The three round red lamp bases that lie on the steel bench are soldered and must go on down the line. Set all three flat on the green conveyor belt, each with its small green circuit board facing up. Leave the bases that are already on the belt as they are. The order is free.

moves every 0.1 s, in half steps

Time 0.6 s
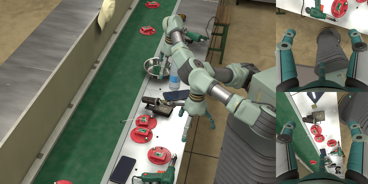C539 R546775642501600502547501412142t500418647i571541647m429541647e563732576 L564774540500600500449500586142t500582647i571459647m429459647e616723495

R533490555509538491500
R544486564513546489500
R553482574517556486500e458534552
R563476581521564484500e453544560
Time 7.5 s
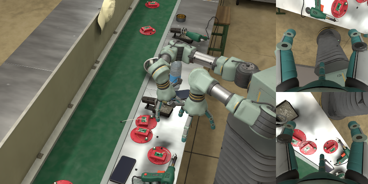C539 R547811605525597502513499401142t500418647i571541647m429541647e557768671 L564774540500600500449500586142t500582647i571459647m429459647e616723494

R454494414511486551500e455468420
R466488429506490542500
R477486448503492532500
R487490467502496520500
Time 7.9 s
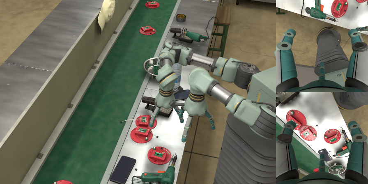C539 R540810594502600507518507402142t500418647i571541647m429541647e551763658 L564774540500600500449500586142t500582647i571459647m429459647e616723494

hold
R499496494
hold
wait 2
R504500496t500501500i499500500m501500500 L506498495
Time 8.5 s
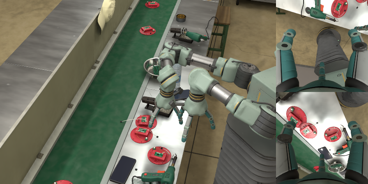C539 R539810592499600507518507402142t500418647i571541647m429541647e550762657 L564774541500600500449500586142t500582647i571459647m429459647e616723494

R500510472t500509500i492496500m508496500 L523498484
R495522442t500512500i490494500m510494500 L540498470
R492538410t500511500i491494500m509494500 L545498466
R491552392t500508499i491495499m509495499 L539498466
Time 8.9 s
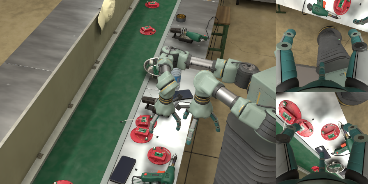C539 R538813585499600507518507402125t500430647i561535647m439535647e547764649 L568774537500600500449500586142t500582647i571459647m429459647e619723489

R491570392t500506500i491495500m509495500 L534498473
R490580405t500505500i491495500m509495500 L530496477
R492582432t500506500i490494500m510494500 L525496484
R496572458t500507500i490494500m510494500
